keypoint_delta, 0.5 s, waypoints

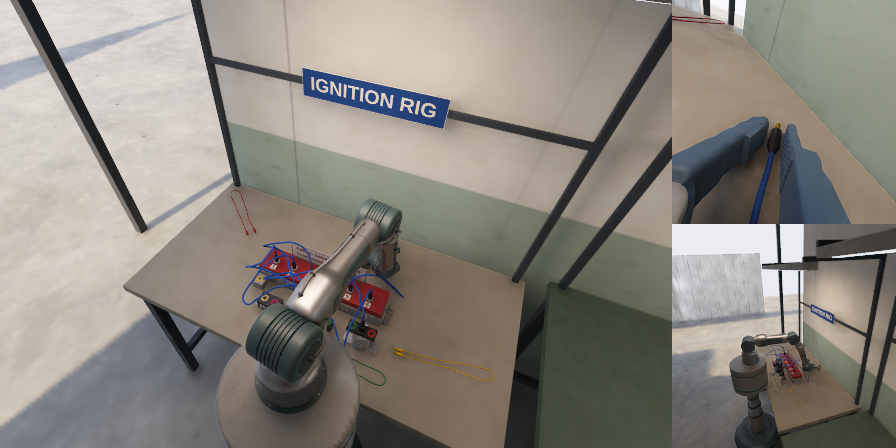R 111 1160 1028, -36 41 84, 90 -9 43, 20. Base. Camera 1179, 1 71 70, 100 -2 0

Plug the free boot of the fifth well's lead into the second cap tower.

R499501500520500508483503491 B500500500
